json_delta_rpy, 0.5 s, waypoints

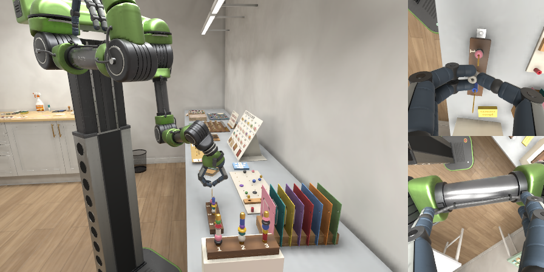R 267 -212 1560, 0 0 -100, 100 0 0, 126, tips 0 -75 146, 12 74 147, -12 74 147. L 480 109 980, -4 -5 -100, 74 67 -6, 1, tips 0 9 130, 12 -8 130, -12 -9 131. Base. Camera 983 -590 1437, -59 76 -27, 79 61 -1

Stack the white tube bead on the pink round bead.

{"right": {"position": {"x": -0.1, "y": 0.6, "z": 0.1}}, "left": {"position": {"x": -0.2, "y": 8.7, "z": -14.8}, "rotation": {"roll": -1.5, "pitch": 0.3, "yaw": 0.0}, "thumb": {"thumb_x": 0.0, "thumb_y": -2.4, "thumb_z": -1.5}, "index": {"index_x": 0.0, "index_y": 1.3, "index_z": -1.1}, "middle": {"middle_x": 0.0, "middle_y": 1.4, "middle_z": -0.8}}, "base": {"forward": 0.0, "left": -0.3, "turn_left": 0.0}}
